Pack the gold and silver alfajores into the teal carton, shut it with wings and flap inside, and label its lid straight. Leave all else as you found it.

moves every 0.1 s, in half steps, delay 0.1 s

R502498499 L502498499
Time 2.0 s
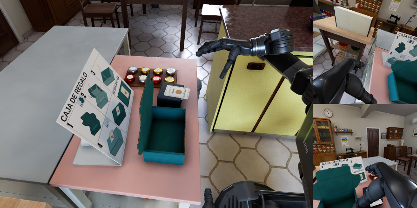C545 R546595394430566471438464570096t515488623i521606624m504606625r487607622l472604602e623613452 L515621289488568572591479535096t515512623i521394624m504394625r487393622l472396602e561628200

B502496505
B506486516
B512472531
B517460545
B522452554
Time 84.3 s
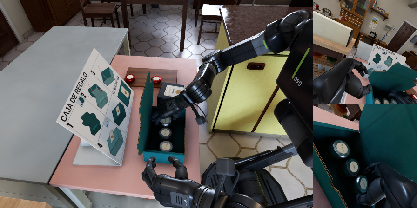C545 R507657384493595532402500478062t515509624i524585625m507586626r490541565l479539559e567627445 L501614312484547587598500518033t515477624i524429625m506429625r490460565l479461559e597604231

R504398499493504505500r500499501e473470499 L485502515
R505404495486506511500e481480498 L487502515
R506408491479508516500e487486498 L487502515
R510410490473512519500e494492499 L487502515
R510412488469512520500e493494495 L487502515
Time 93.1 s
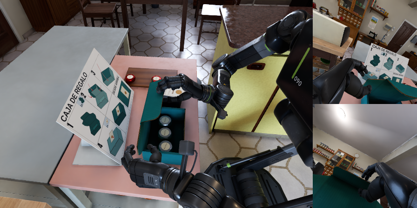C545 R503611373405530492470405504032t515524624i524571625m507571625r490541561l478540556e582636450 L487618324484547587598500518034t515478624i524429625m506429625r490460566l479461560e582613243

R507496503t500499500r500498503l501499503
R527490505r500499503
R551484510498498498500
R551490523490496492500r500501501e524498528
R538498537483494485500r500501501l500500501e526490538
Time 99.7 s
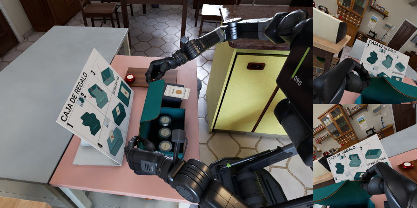C545 R494624406462547420409500543000t515541625i523554625m506556626r490540563l479539556e594605484 L484624335483547587598500519001t515462624i524446625m506444625r490460566l479461560e578619252

R508500498498506500500r500500497l500500498e504506499 L508500498502494500500t501489496r500500497
R517500495493518503500e515528493 L518500499506484501500r500500497l501499497
R527502491491528506500t501516494i498494497r500501497l500501498e523554481 L529502503511474504500r500500497
R530502486489532506500 L534502506513468506500r500500497l500500498
R531502480487534509500 L537502511515466505500r500500497l500500498
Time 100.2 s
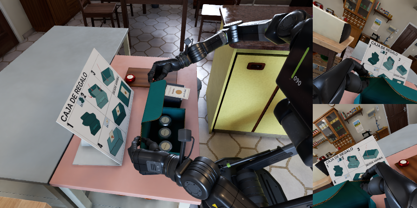C545 R496624406453543423415500552000t515541624i524553625m507556626r491540559l479540553e597610483 L486624335474543586596501529000t515460623i524448625m506445625r490460561l479460555e582625253

R532502475488536511500m498490495r499501499l500501499 L536504517515464505500e554582569
R531504470488536511500t503514495r499501499l500501499 L537504523514464508500m500508496r500499498l500499498e557580585
R532506463488534511500 L540506529514466509500
R531508459488534512500 L539508531514466509500
R527510460490534512500t503513495i498492497r500501499l500501499e516578405 L534510530512466510500i498508497m500507497r499499499l500499499e563556612
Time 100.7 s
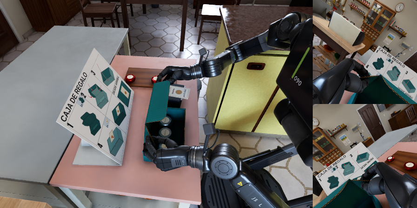C545 R503625402427531439436499576000t514542624i524555625m506556625r490541557l478541552e603632469 L494625337445531578582501557000t515459623i524446625m506445624r490459558l479459552e598645271

R525512461490532512500 L532512528512468508500e557538595
R521514463492528510500m500493497r500502499 L528514527510472508500m500505498r500499499l500499499e547524576
R522516465494522509500 L527516525508478509500e542516559
R521518470497516507500 L527518523505484507500t501489496i498507497r500499499e536512540
R523524473498508502500 L528522519505492503500e529506515
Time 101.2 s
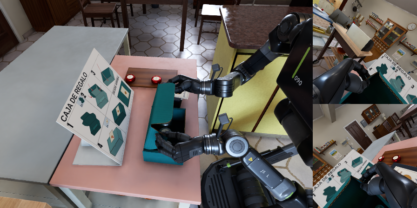C545 R509627396410519461460500592000t515541624i523556626m506556625r490543556l478542551e608647447 L501627341423519561563501578001t516461623i524445625m507445625r490458557l478458551e612654293

R526530479 L531530512e524502485
R529538482t502514495i499491497m499489495 L532538508e521498463
R530546484 L532544506e524496465
R526550485 L528550507m498509496e532496477
R520554486 L522554506e535498489
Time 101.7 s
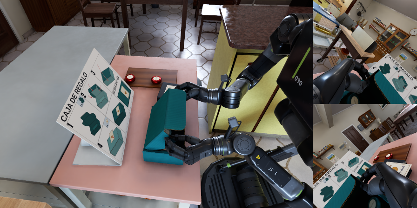C545 R516634393408516465465500594001t514541624i525556626m507557626r490543556l478542551e615650444 L509634342420516557558500581002t515461623i525444625m507443626r490457556l478458551e619655290

R514552487 L516552507e529500494
R510548488 L511548506t503489496e524500497
R504536489t506515495 L505536507e514500499
R498522490 Le504500499
L498510509
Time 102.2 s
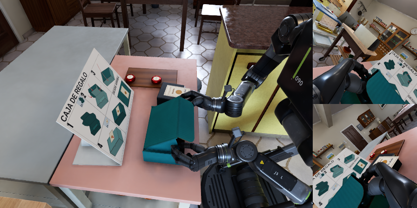C545 R521645393408516465465500594002t513540625i525557626m507557626r490543556l478542551e621650445 L514645341420516558558500581002t515462624i525444625m506444625r490457556l478458551e627655288

hold
R497504493500496498500
hold
hold
Rt504512496i498493497m499492496 Lt503491497i498507498m500505498
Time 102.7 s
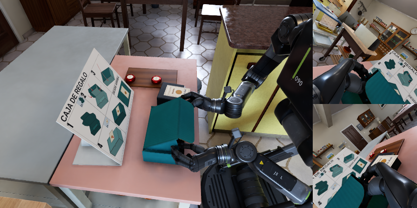C545 R521646392408516465465500594002t515540625i525557626m507557626r490543556l478542551e621650445 L514646341420516558558500581002t515462624i525444625m506444625r490457556l478458551e627655288

Rt501504499i499497499m500497499 Lt501497499i499502499m500502499
Rt500499500i500501500m500501500 Lt500501500i500499500m500499500
Rt500499500i500501500m500501500 Lt500501500i500499500
Rt500498500i500501500m500502500 Lt500502500i500499500m500498500
Rt500498500i500501500m500502500 Lt500502500i500498500m500497500
Rt500493500i500504500m500506500r500499501l500499501 Lt500503500m500497500
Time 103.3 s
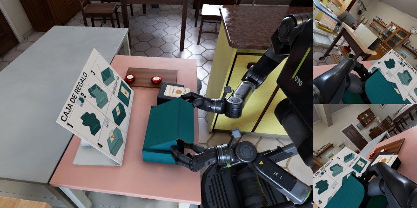C545 R521646392408516464464500593006t514538625i526560626m507559626r490543556l478542551e621650445 L514646342420516558559500581007t515464624i525441626m506443625r490457556l478458551e627655288

Ri499504499m500504499r500499502l501497503 Lt500501500i500499499
Rt501496499r500498506l500499504
Ri498500499r500499504l501498504
R502498500m500498500r500499507l501499505 L502500500i499501500
R525494501i499498500r500499505 L523494491
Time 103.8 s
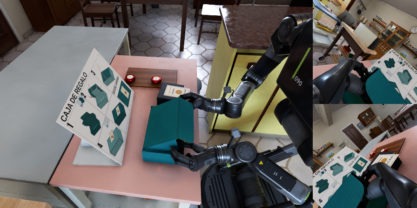C545 R521646392408517464463500593017t515532624i525564625m507564625r490541561l478540555e621650445 L514646342421517559560500580011t515466624i525438625m506440625r490457556l478458551e627655288

R552486504r500499503l500500503 L541490480
R571470500i500498500r500500502 L534482463495506497500i500502500e519484441
R571456496502500500500r500500501l500500501 L509474449493514493500e484474405
R547454491504500497500i500499500 L479468443490522490500t500501500i499500500m500499500r500502503l500500503
R526456485507500493500 L461462444487528486500t500502500i499499500r500502506l501502505
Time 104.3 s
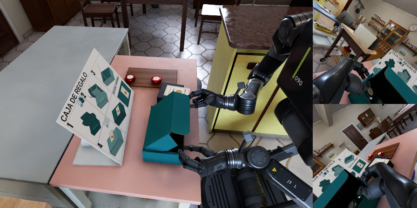C545 R534640392408517464463500593015t515532624i524562625m507562625r490540566l478539559e630648447 L521643336424520562563501577011t515466624i525440625m506440625r490457556l478458551e630652277

R513456481508500490500e493510475 L451452467485530485500r500501504l501503504
R509454482512498489500e484514469 L449444488483530485500r500500502l501502504
R500454480514498487500e475518456 L449442502481530487500r500500502l500500503
R494454479515498485500e464522440 L451442508481530487500
R489454474517498484500e454522430 L447442512481530487500r500500502l500500502
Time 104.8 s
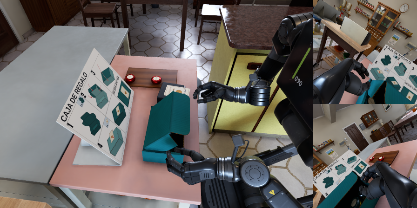C545 R539629387411529465462495592015t515532624i524561625m507562625r490540566l479539559e628652440 L510631329445538575581502558014t515467624i524439625m506439625r490459562l479461557e606635251

R486458472519498482500e448518422 L449450522481530487500r500500502
R484460470517498484500e444512419 L458462535484528489500r500500502
R482464471515498485500e442506422 L469476551484524491500r500500502
R477474468515498485500e445500427 L479494571486522492500
R473480465514498487500e448494431 L484504585487520496500
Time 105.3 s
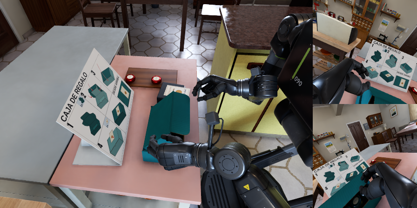C545 R536619380417547470459486590015t515532624i524561625m507562625r490540566l479539559e615656420 L499621336469554578593501536014t515467624i524439625m506439626r490459565l478461559e583619248

R468488459512498489500e450490441 L487514592487520496500
R465494456510498490500e438486453 L490516598487520496500
R463496454510498490500e421476471 L490514598487518496500
R463498456510498490500e417472483 L491512591487518496500
R476498472507500493500e445478490 L493506560
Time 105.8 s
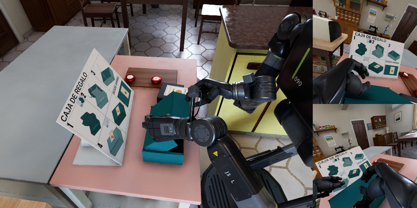C545 R527617369423558474456481588015t515532624i524561625m507562625r490540566l479539559e598652406 L497624360485564575598501519014t515467624i524439625m506439625r490459565l478461559e567618263

hold
R504498499 L504498501500500500500
L504496499
hold
hold
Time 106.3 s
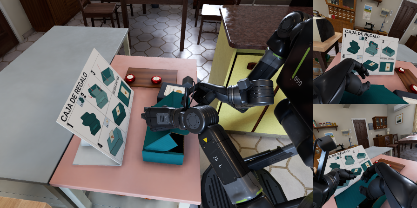C545 R524617365425562476456480587015t515532624i524561625m507562625r490540566l479539559e591650405 L496625367490567574599500513014t515467624i524439625m506439625r490459565l478461559e563617269

hold
R499498504 L501498504
hold
R501498504
hold
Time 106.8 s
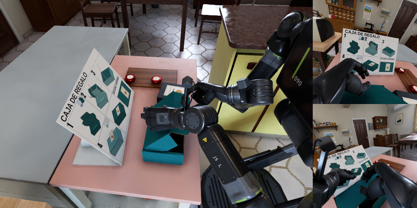C545 R524617365425562476456480587015t515532624i524561625m507562625r490540566l479539559e591650405 L496625367490567574599500513014t515467624i524439625m506439625r490459565l478461559e563617269

hold
hold
R512532500 L522514500
R522564498 L542526496
R520570498e544518540 L538526497
R510560500e530510537 L524514499
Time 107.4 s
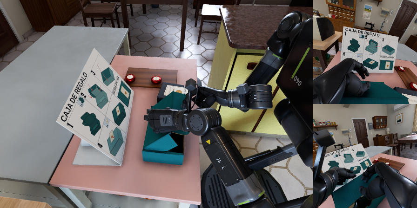C545 R526624365425562476456480587015t515532624i524561625m507562625r490540566l479539559e596652408 L500628367490567574599500513014t515467624i524439625m506439625r490459565l478461559e565620268

R500558502m499500500 L516512501
R494558501m499500500 L516516499
R494552501500500500500 L516516499
R494538503 L514514499t500501501
R496528503 L510510500
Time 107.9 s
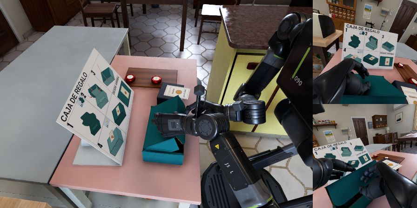C545 R526639365425561476456480587014t515532624i523560625m506561625r490540566l479539559e604654416 L505632366490567574599500513013t515467624i524439625m506439625r490459565l478461559e569623266

R494520501 L508508500
R496518501i501503501 L506508501
R500516500i501504501 L508512500
R504510499e499500506 L508514500t499503501
R506504501 L510516500
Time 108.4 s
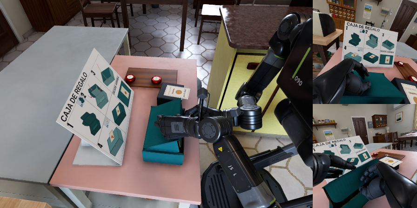C545 R526645365425561476456480587013t515532624i524559625m506561625r490540566l479539559e606654418 L507635366490567574599500513012t516466624i524439625m506439625r490459565l478461559e571624266

R506500501i500504501 L510518500t497504501
R508498500i501505502 L511522502t496506501
R521490502i501505502 L510522500t495507501
R536484505 L508518500
R542482516i499500500 L508520500t495507500e507504495
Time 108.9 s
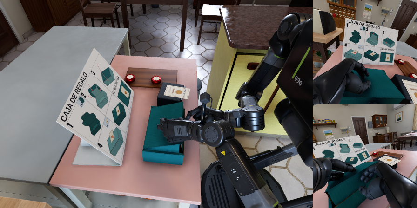C545 R529645365425561476456480587015t515532624i524563626m506561625r490540566l479539559e607654418 L510639366490567574599500513012t517465624i524439625m506439625r490459565l478461559e574627265

R543480530i499498499 L510524500
R543478543i500497499 L508524500
R542476547e523498542 L506522501
R527484532 L504522501t500501500i500501500
R509494513 L502522502t502493499i500503499m500504498r500500499
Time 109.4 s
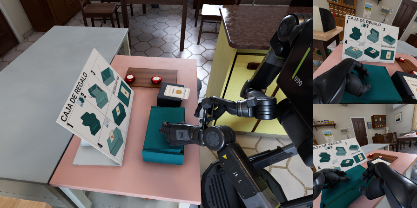C545 R541640373425561476456480587015t515532624i524562626m506561625r490540566l479539559e614655425 L511644365490566574599501513019t513472624i524439625m506437626r490459565l478461559e576629264

L502518500t503488498i499505499m500506498r500500497l501500497
L500510500t503488498i499504499m500506498
Lt502493498r500500497
L500500500t500506502i501496501m500497501r500500502l500500502
L498478498r500500502l500500502
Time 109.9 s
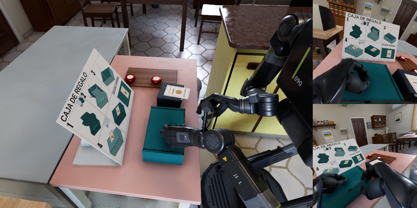C545 R542639374425561476456480587014t515532624i524561625m506561625r490540566l479539559e615655427 L512647365490566574599501513002t516460622i523443624m507442624r490459562l479461556e578630264

L490454492500498500500m499496502
L472448473504496501500m500498501r500500502l500500502
L454460454506492501500t500501500m500500501
L440468440509490502500m500501500l500500501e496470468
L440472440509488502500
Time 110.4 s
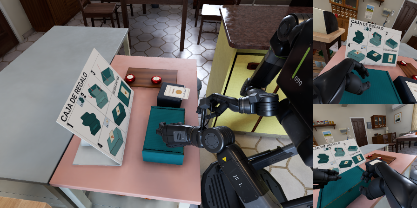C545 R542639375425561476456480587014t515532624i524561625m506561625r490540566l479539559e614655427 L507639360487565575599500516014t515467625i524439625m506438626r490460566l479461560e576626261

L460482461506492501500
L485492487
hold
hold
hold
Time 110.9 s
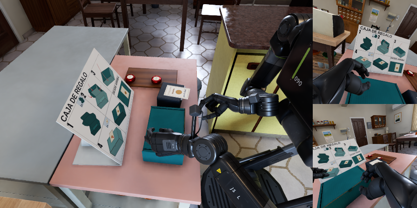C545 R542639374425561476456480587014t515532624i524561625m506561625r490540566l479539559e614655427 L498635352483561577598500522014t515468625i524439625m506439626r490460566l479461560e575622257

R502502520515496501500t500494500i500506500m500506500e514498520
R503506538529492503500t500492500i500508500m500508500e530494539
R503510548535492501500e538492548
R503510548535492501500e538488548
R505508548535492503500e525484554
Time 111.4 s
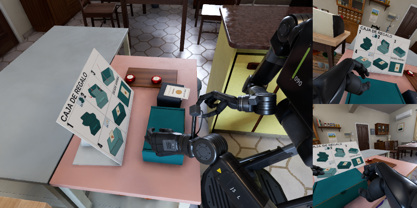C545 R542640381425564483452465581028t515525624i524568625m506568625r490540566l479539559e619654433 L498635352483561577598500522014t515468625i524439625m506439626r490460566l479461560e575622257

R505508546533492504500
R503510546533492504500
R503510546535492501500
R503510546535492501500
R505510546535492503500
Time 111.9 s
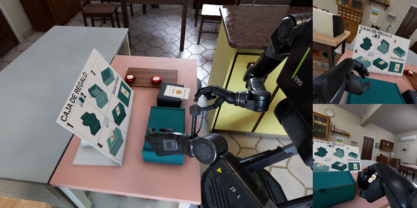C545 R543643394425566498448441562030t515524624i524569625m506569625r490540566l479539559e623648449 L498635352483561577598500522014t515468625i524439625m506439626r490460566l479461560e575622257

R505510546535492503500
R505510546535492501500e498458564
R503510546535492501500
R503510546535492503500
R503510544535492503500
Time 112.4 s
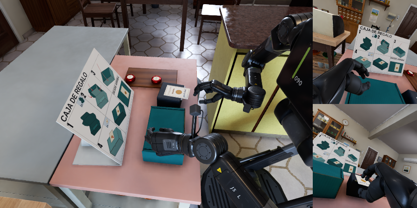C545 R545646407423562513445424536030t515524624i524569625m506569625r490540566l479539559e624638465 L498635352483561577598500522014t515468625i524439625m506439626r490460566l479461560e575622257

R504510542531492502500
R503506526520494500500
hold
hold
R500498498
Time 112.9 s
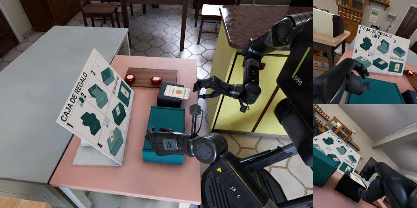C545 R546648415421557522445418515030t515524624i524569625m506569625r490540566l479539559e625629474 L498635352483561577598500522014t515468625i524439625m506439626r490460566l479461560e575622257

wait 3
R500498498
hold
hold
R498500498
hold
hold
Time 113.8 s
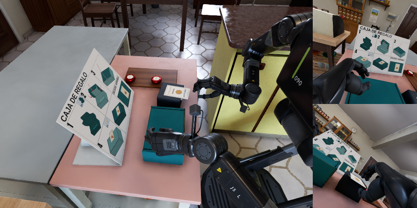C545 R545648415421557522445418515030t515524624i524569625m506569625r490540566l479539559e625629474 L498635352483561577598500522014t515468625i524439625m506439626r490460566l479461560e575622257

R480508504
R461518510
R453516511
R461506510
R467500508e478498502
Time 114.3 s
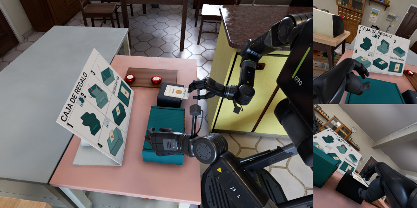C545 R539651417421557522445418515030t515524624i524569625m506569625r490540566l479539559e622630474 L498635352483561577598500522014t515468625i524439625m506439626r490460566l479461560e575622257

R471498508e480496504
R482498503
hold
hold
hold
hold
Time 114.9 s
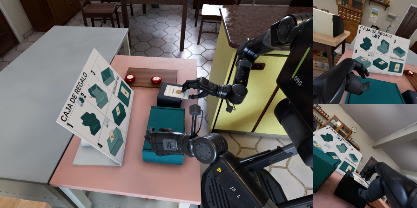C545 R533651418421557522445418515030t515524624i524569625m506569625r490540566l479539559e619629474 L498635352483561577598500522014t515468625i524439625m506439626r490460566l479461560e575622257

Rt500502500i500497500m500498500
Rt500504500i500495500m500496500
Ri500494500m500496500
Rt500504500i500494500m500496500
Rt500503500i500494500m500495500
Rt500503500i500494500
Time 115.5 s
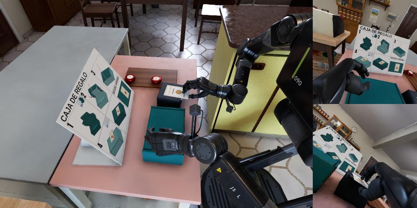C545 R533651418421557522445418515019t515529624i524562626m506564625r490540566l479539559e619629474 L498635352483561577598500522014t515468625i524439625m506439626r490460566l479461560e575622257

Rt500503500i500494500m500495500
Rt500503500i499494500m500495500
Rt500504500i499494499m500495500
Rt500504500i500495499m500495500
Rt500504500i500498500m500495500
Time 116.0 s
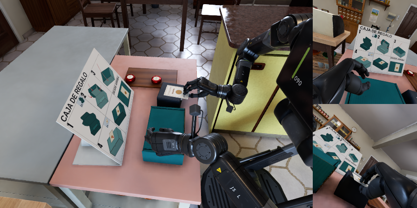C545 R533651418421557522445418515007t515533624i524553626m506557625r490540566l479539559e619629474 L498635352483561577598500522014t515468625i524439625m506439626r490460566l479461560e575622257

Rt500504500i500499500m500495500
Rt500505500i499500500
Rt500506498i499496498m500498498r500500499
Rt501512495i498493497m500495496r500500497l500501498
Rt501516494i498490496m500492495l501500497
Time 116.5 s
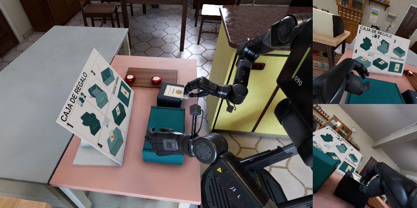C545 R534651418421557522445418515002t515536624i524553625m506554626r490540566l479539559e619629474 L498635352483561577598500522014t515468625i524439625m506439626r490460566l479461560e575622257

Rr500500497l501501497
R511502496t501512496m499491496r500500497l501501498
R523498493r500500497l500500498
R531490490i497490496r500500497l500500498
R533476490t501511496i497489496m499490495r500500497l500500498
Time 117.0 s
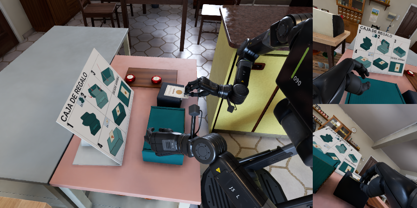C545 R535650418421557522445418515000t516540623i524552625m506553625r490540561l479540555e619629474 L498635352483562577598500522014t515468625i524439625m506439626r490460566l479461560e575622257

R523454493m499492496l500501498
R511432496t501512496m499494497r500501498l500501498
R503424493500500502500i498493497r500501498l500501498e487492507
R498428488e480500500
R489442476501498506500
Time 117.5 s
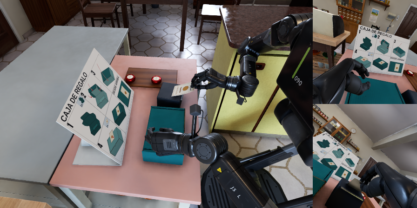C545 R540635416421557522445418515000t515539623i524549625m505550624r490541557l478541552e620628476 L498635352483561577598500522014t515468625i524439625m506439626r490460566l479461560e575622257

R480458461502494510500t501513495r499501499l500501499
R471476445503492514500
R460490430503492518500
R452500420504490522500
R449504416504490522500e453540438
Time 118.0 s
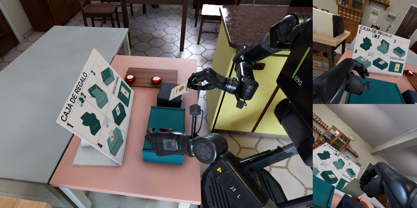C545 R532628403414547519454412511000t515539623i524549625m505550624r490542556l478542551e613636467 L498635352483561577598500522014t515468625i524439625m506439626r490460566l479461560e575622257

R451508416504490520500e451532438
R453508417503490518500e453528438
R461512424503492514500e462524440
R470516430502494510500
R480520437
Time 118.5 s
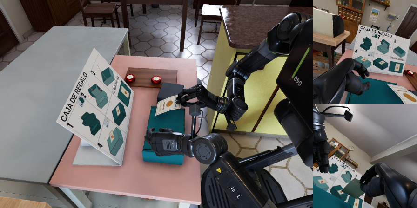C545 R519630381406532513468405504000t515539623i524549625m505550624r490542556l478542551e601645449 L498635352483561577598500522014t515468625i524439625m506439626r490460566l479461560e575622257

R487522443
R493514465
hold
hold
hold
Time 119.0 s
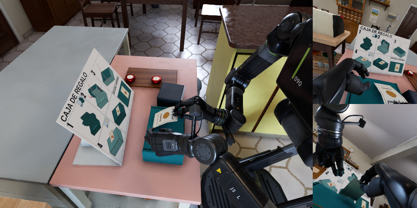C545 R517633371406531513469405504000t515539623i524549625m505550624r490542556l478542551e598649438 L498635352483561577598500522014t515468625i524439625m506439626r490460566l479461560e575622257

R502500502
L500500502t500497500i500503500m500504500
R502506500496498501500 L495502507500506500500t500495500i500505500m500506500
R502516502492498502500 L491506514500510500500t500495500i500505500m500506500
R502530502493500493500 L489508516500512500500t500495500i500506500m500506499
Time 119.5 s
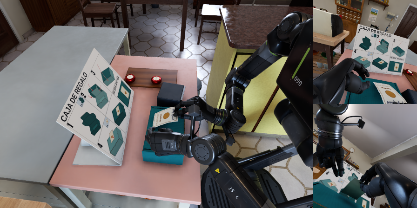C545 R517635371406531511469405505000t515539623i524549625m505550624r490542556l478542551e598649439 L497636353485561577598500519007t515464625i524443626m506443626r490460566l479461560e575622257

R504538501497500484500 L489508518500512500500t500495500i500506500m500506499
R506536501497500474500 L489506518500512500500t500495500
R504530501495500466500e509504496 L489506518500512500500t500497499i499502499m500501499
R500522500495500462500e503502493 L489508516500512500500t500493497i499504498m500504498r500500499l500500499
R498516500497500464500 L491506514500510500500t501488496i498506498m500506498r500500497l500500497
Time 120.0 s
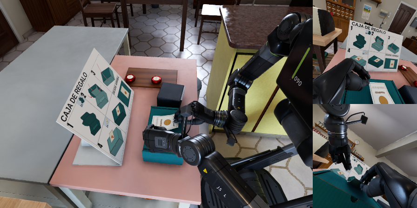C545 R518644371414550509451413510000t515539623i524549625m505550624r490542556l478542551e601650438 L495638358493561579600500508000t515459624i524449625m506449625r490460566l479461560e571619260

R500508500497500476500 L494502509t501489496l501500497
L499500504t500497499i499502499m500502499r500500497
Lt500497499i500502499r500500497l501499498
Lr500500497l500500498
Lr500499498l500499498
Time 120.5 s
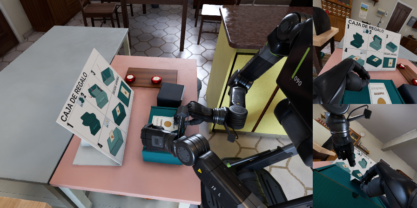C545 R518646371422562509439421511000t515539623i524549625m505550624r490542556l478542551e602650437 L494639359496561579600500505000t515458624i524450625m507450625r490460561l479460556e569618261

hold
hold
hold
R504498499 L502498500
hold
Lm499501500
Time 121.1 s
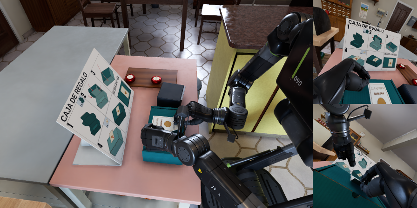C545 R518646371422561509439421511000t515539623i524549625m505550624r490542556l478542551e602650437 L494639359496561579600500505000t515458624i524450625m507450625r490459560l479459554e569618261

hold
hold
Lm500502499
L504504520
L506518554
L508528572
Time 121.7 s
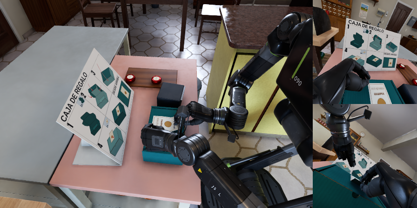C545 R518646371422561509439421511000t515539623i524549625m505550624r490542556l478542551e602650437 L494639360496561579600500505000t515458624i524450625m506450625r490459560l479459554e569619262

L509532566e491526551
L506528542e496518531
Rt500513495m500495498r500501500 L506524519e501514518
L507518505
L510512500
